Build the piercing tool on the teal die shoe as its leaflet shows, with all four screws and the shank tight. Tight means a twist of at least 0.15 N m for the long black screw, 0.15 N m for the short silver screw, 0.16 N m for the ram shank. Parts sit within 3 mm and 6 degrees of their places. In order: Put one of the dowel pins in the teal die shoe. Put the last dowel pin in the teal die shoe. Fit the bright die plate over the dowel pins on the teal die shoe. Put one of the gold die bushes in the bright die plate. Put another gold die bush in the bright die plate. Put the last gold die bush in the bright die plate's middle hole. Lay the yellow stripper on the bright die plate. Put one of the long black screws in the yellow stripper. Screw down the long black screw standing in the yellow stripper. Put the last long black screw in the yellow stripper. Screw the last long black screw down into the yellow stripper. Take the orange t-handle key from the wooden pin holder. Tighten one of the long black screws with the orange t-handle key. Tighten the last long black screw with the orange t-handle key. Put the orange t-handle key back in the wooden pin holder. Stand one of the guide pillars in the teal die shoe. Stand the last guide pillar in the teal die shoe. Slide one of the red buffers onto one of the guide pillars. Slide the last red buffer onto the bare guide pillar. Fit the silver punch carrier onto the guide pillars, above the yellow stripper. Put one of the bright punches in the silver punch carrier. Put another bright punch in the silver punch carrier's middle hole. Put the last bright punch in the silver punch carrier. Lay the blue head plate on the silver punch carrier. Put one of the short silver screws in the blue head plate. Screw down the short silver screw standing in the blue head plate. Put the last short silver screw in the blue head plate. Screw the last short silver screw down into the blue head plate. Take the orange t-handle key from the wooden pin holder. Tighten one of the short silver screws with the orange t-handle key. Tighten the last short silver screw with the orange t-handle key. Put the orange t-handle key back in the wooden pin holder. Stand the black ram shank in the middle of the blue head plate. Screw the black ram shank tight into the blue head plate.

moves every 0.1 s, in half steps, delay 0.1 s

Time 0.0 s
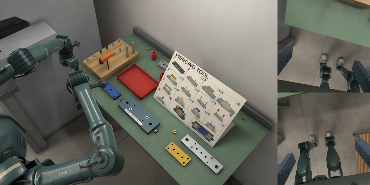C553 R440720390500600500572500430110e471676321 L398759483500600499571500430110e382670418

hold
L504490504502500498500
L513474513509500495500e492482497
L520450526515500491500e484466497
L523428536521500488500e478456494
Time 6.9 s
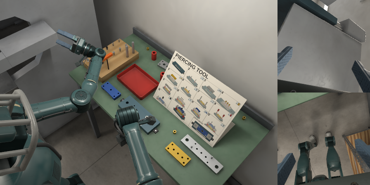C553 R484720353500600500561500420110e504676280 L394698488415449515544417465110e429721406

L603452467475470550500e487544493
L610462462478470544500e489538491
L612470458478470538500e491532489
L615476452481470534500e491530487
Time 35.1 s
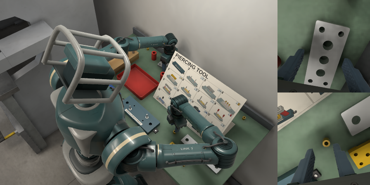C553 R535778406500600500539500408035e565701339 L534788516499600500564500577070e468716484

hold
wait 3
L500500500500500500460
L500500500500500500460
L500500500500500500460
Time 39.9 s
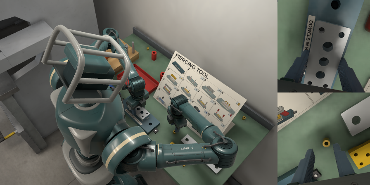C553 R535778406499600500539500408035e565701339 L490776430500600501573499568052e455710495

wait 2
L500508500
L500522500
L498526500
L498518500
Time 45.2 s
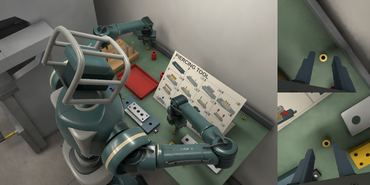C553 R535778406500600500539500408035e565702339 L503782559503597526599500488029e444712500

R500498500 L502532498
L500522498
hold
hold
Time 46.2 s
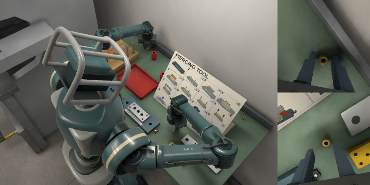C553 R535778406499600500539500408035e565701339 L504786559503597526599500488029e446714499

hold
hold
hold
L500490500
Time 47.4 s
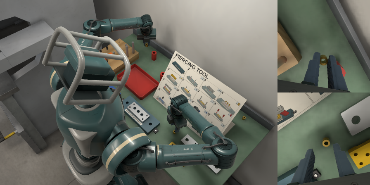C553 R535778406499600500539500408035e565701339 L501764541500597524600500503015e429701504

L482482394494478499500
L482488392494480501500
L484494392494480501500
L484498394494478499500e494492499
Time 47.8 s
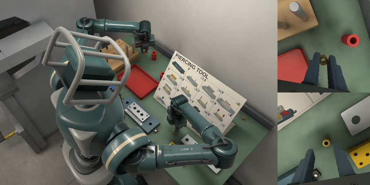C553 R535778406499600500539500408035e565701339 L497760518496598521598500519015e424699505

L484502394494478499500
L484506392494480499500
L484508390494480497500
L482510392494478499500
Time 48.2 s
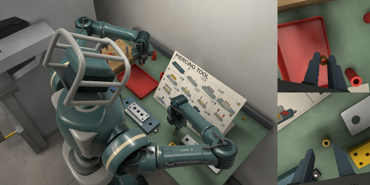C553 R535778406499600500539500408035e565702339 L494760497495598517595499532015e424699504

L484512394494478499500
L486516394494480497500
L484516394494480497500
L484516394496480498500
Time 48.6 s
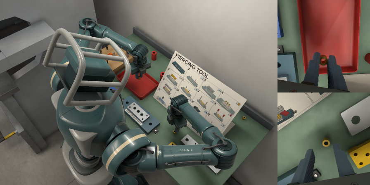C553 R535778406499600500539500408035e565702339 L490763473494599513588499547015e429701504

L485520396496480500500
L485522398494480497500
L485524402494480497500
L487524418496482498500
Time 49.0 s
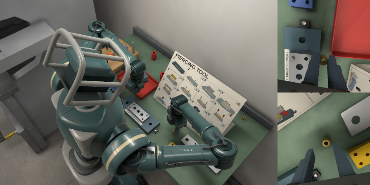C553 R535778406499600500539500408035e565702339 L486768447494599508579499562015e444706500

L491520443498488500500
L495514467498492500500
L497506486
hold
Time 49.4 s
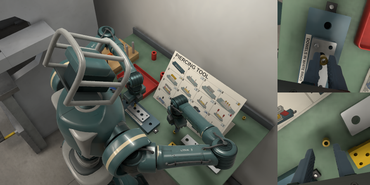C553 R535778406500600500539500408035e565702339 L484772436494600507573500568015e451709497

hold
hold
L502514500
L504528498
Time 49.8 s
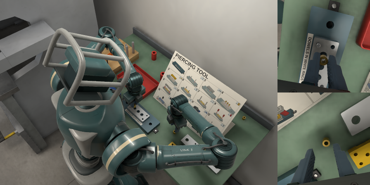C553 R535778406500600500539500408035e565702339 L484773436494600506573500568015e451710497

L502524498
L500512500
L500504502
L498502504
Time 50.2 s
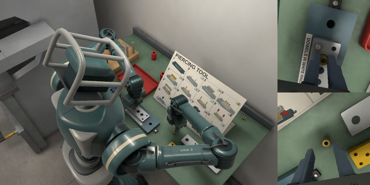C553 R535778406500600500539500408035e565702339 L485776436494600506573500568015e451712497

hold
L498502502502500500500
L500502502507500507500
L500502500515500513500
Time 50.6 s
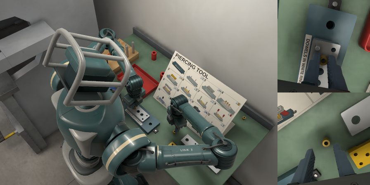C553 R535778406500600500539500408035e565702339 L484777436492599509573500568015e452712496

L502504500519500516500
L502504498517500514500
L502504500509500507500
L500504500502500502500
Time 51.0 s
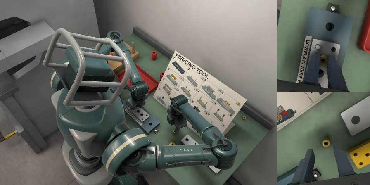C553 R535778406500600500539500408035e565702339 L485777436483597520573499568015e461712491

L500504500
hold
hold
L500500500500500500510
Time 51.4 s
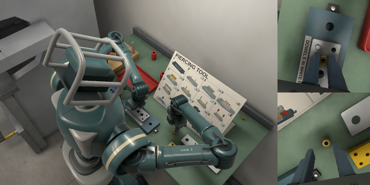C553 R535778406500600500539500408035e565702339 L485778436482597519573500568015e461712491

L500500500500500500509
hold
hold
R500504500500500500494 L500498500
R502518496 L500484500
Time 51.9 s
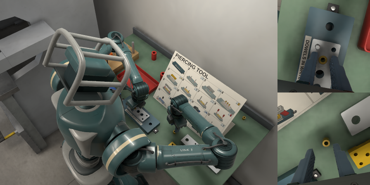C553 R535778406500600500539500408035e565702339 L485778436483597519573500568024e461712491

R505534492502500500500 L500470504500502500500
R503540492 L494464524496508498500
R500536496 L486464545494516495500
R500520500 L480462564493522493500
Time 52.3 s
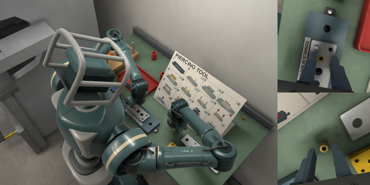C553 R536785404499600501539501408029e565706338 L484771440485597518576500565024e454707496

L477460576489526493500
L475460580489526493500
L475462580489526493500
L475464580488528495500
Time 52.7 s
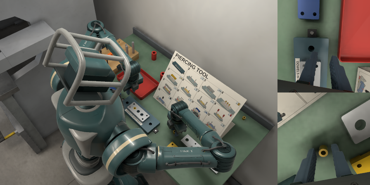C553 R536786404499600501539501408029e565707338 L478763456493599513587500549024e427702504

L475464580488528495500
L475468576488526495500
L477474572490524497500
L483486555494520499500
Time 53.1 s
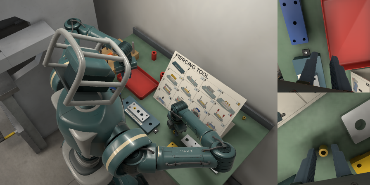C553 R536786404499600501539501408029e565707338 L473756472499600505594499533024e408701504

L487496537496514500500
L492500517
L497500506
L502500500500500500500
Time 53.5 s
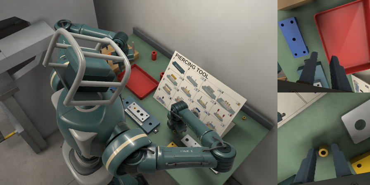C553 R536786404499600501539501408029e565707338 L470754481500600501597500522024e399701502

hold
R500500500500498500471 L500500500
hold
hold
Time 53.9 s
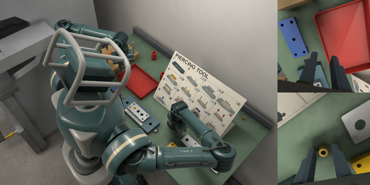C553 R536786404499600501540501408029e565707338 L470754481500600501597499522024e399701502

hold
hold
hold
hold
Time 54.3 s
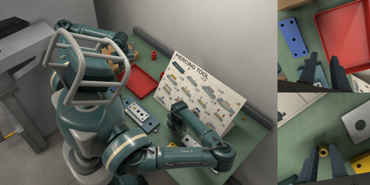C553 R536786404499600501540501408015e565707338 L470754481500600501597499522024e399701502

hold
R500498500
R498482502500502500500
R496464504500504500500
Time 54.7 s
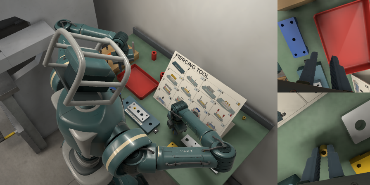C553 R536785405499600501539501408014e565706338 L470754481500600501597500522024e399701502

R483452508500514498500
R470448515500524496500
R462456519500530496500
R462466523500534496500
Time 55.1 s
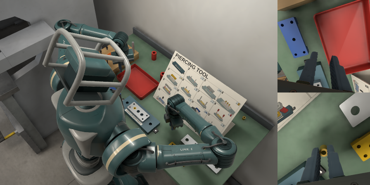C553 R530774408502600501524501403014e565701342 L470754481500600501597499522024e399701502

R460476522500534496500
R460482522501534494500e491486551
R460484522501534494500e489486553 Le498492500
R460486522500534496500
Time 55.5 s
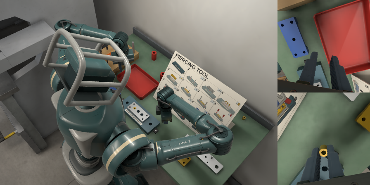C553 R521770412506600500498501400014e563699353 L470754481500600501597500522024e399700502

R460490522500534496500
R460492520498534496500
R458494520498534496500
R458496522500536496500
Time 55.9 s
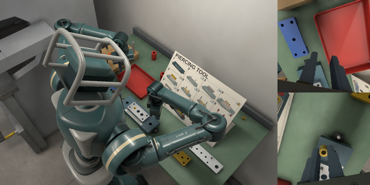C553 R512768417509600497472500404014e559698365 L470754481500600501597500522024e399700502

R460498520498536496500
R460498520498534496500
R460502520498534496500
R458504520498534496500
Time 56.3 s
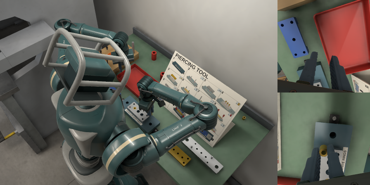C553 R502767422511599493447500415014e553699376 L470754481500600501597500522024e399700502

R460508520498532498500
R464514519496530498500
R473518514498522498500
R481520508500514498500
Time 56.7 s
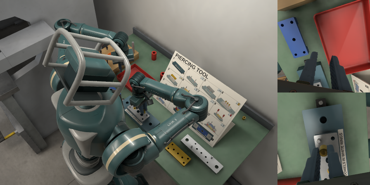C553 R495770425511599489431500428014e548701384 L470754481500600501597500522024e399700502

R492514503500508500500
hold
hold
hold
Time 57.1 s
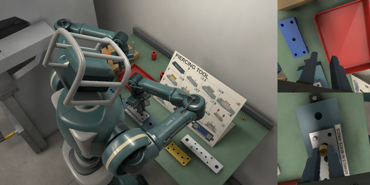C553 R493772426511599488427500432014e546703386 L470754481500600501597500522024e399700502

R500512500
R500524498
R498522498
R498512500
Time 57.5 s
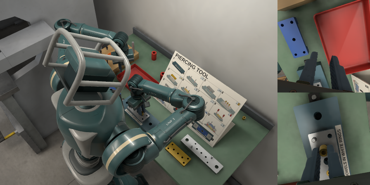C553 R493776426511599488427500431014e546705386 L470754481500600501597500522024e399700502

R498506502
hold
R498500502
hold
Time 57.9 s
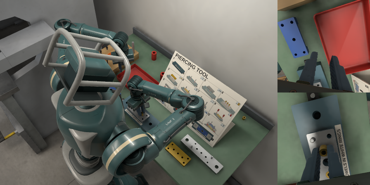C553 R493776426511599488427500431014e546705387 L470754481500600501597499522024e399700502

R500502502507500507500
R500504500515500513500
R500504498517500516500
R500506498515500513500
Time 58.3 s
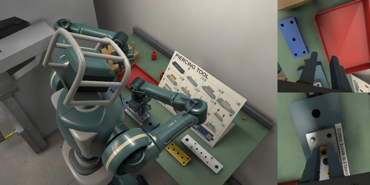C553 R493777426503600497427500432014e550707381 L471754481500600501597499522024e399700502

R502508498509500509500
R502508498
hold
hold
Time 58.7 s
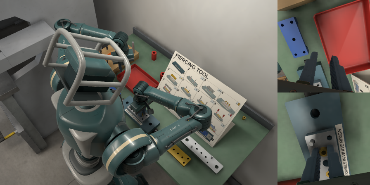C553 R493778426499600501427500432014e552708378 L470754481500600501597499522024e399700502

hold
hold
R500500500500500500510
hold
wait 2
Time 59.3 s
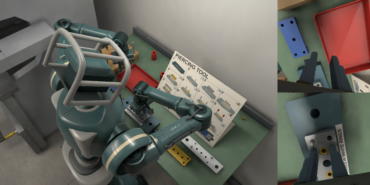C553 R493778426499600501427500432024e552708378 L470754481500600501597499522024e399700502

R500498500
R500484500
R502466496500496500500
R518450484500486498500
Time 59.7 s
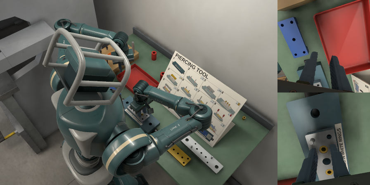C553 R493775425499600501428500431024e552706378 L470754481500600501597499522024e399700502

R533442471500476500500
R542442460498470500500
R549446452498466500500
R553448449500464500500e529462420
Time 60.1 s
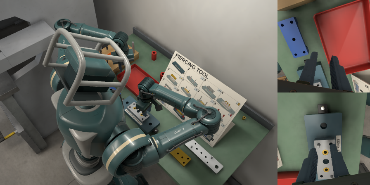C553 R501763418499600501442500418024e557700370 L470754481500600501597499522024e399700502

R553448447500464500500
R553450449498464500500
R555452449498464500500
R555454449498464500500
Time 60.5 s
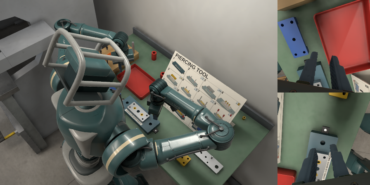C553 R515751405499600501470501405024e563692346 L470754481500600501597499522024e399700502

R553454447498464498500
R553454447498464498500
R555456447498464500500
R555456449500464500500
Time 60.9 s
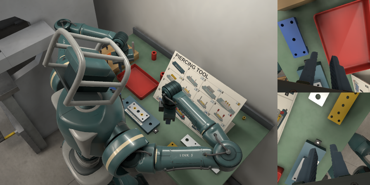C553 R527740394500600500498500400024e563691327 L470754481500600501597499522024e399700502

R555456449500464500500
R555458447498464500500e481494426
R557458447498464498500
R557458449498462498500
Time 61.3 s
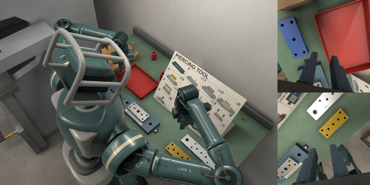C553 R540731382500600501525501403024e559690309 L470754481500600501597499522024e399700502

R555458447498462500500
R555460447498464500500
R555462447498464500500
R555464449500464500500
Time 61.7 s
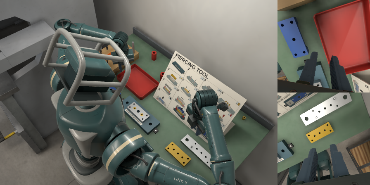C553 R552721370500600500552500414024e554692298 L470754481500600501597499522024e399700502

R551468452500468498500
R540478463498476498500
R528488475498482498500
R515496487
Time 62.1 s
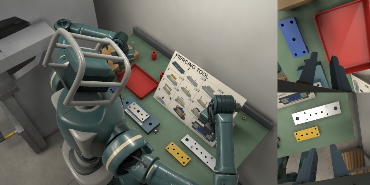C553 R561716361501600500567500426024e551694293 L470754481500600501597499522024e399700502

R504500496500498500500
hold
hold
B500498505
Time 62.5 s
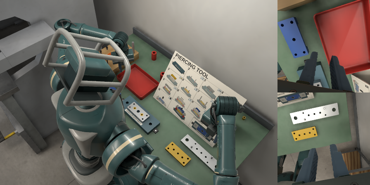C553 R562716361501600500568500427024e551694293 L470754481500600501597499522024e399700502

B500494519
R500500500 B501488536
B503483550
B504481555
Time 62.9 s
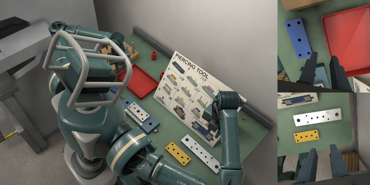C553 R566716369501600500575500434024e562694301 L463754480500600501595499532024e389700494

B503483550
B502488537
B501494519
hold
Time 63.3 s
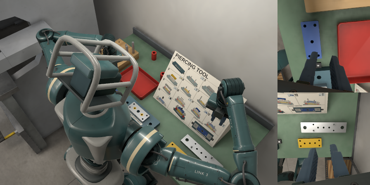C553 R570716380501600500582500443024e574694311 L455754477500600501590499543024e380700483

hold
hold
hold
hold
R506492505498506502500 L497484508500502500500
